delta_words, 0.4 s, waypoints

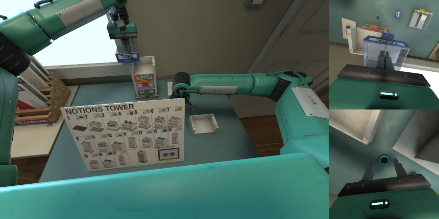R 67 541 367, 0 100 1, -70 0 -71, 56. L -172 311 557, 0 100 -1, -99 0 -12, 2. Base. Head -6 54. Camera 588, 0 81 58, 100 0 0

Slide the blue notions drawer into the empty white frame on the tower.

R right 0 L right 56 down 2 away 43 tipaway 0 close 2 B500500500 E500500
